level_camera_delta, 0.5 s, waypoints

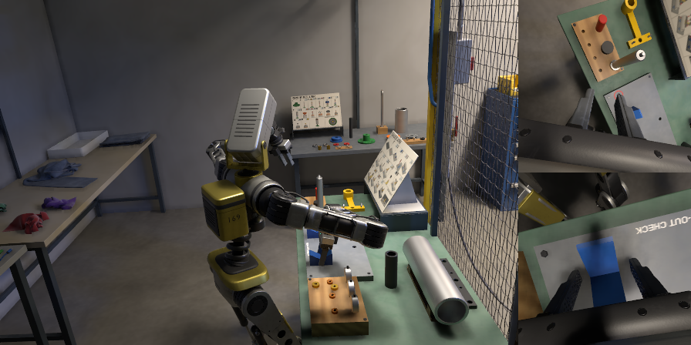R 159 945 1484, -26 97 2, 6 0 100, 72. L 72 678 1900, 36 91 19, 75 -17 -64, 32. Base. Camera 1775, -3 35 94, 100 10 0

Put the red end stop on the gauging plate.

R521418481501500494500 L549557559502504504517 B500500500
